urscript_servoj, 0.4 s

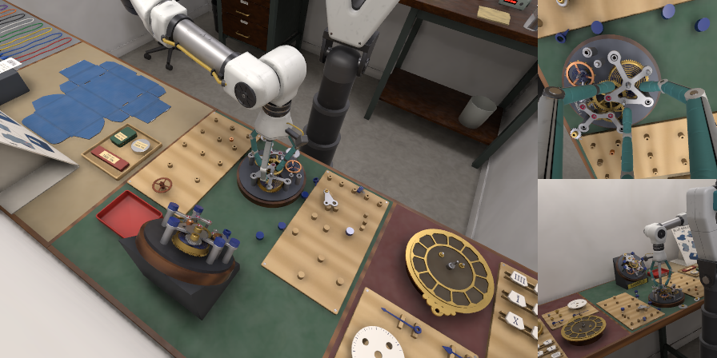R joints 73 32 -95 111 -109 82 -54, 372 -33 940, 0 0 -100, 71 -71 0, 44, tips 0 -29 199, 24 14 200, -25 14 200. Torso joints 504. Camera 827 175 1547, -56 -25 -79, -50 86 8
servoj([1.2738, 0.5646, -1.6610, 1.9373, -1.9021, 1.4386, -0.9472])
rq_move(191)
set_thumb([0.000, -0.029, 0.199])
set_index([0.024, 0.014, 0.200])
set_middle([-0.025, 0.014, 0.200])
set_torso([0.504])

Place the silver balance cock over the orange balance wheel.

servoj([1.2548, 0.3423, -1.6221, 1.8708, -1.9056, 1.5154, -0.6242])
rq_move(189)
set_thumb([0.000, -0.029, 0.200])
set_index([0.025, 0.015, 0.200])
set_middle([-0.026, 0.015, 0.200])
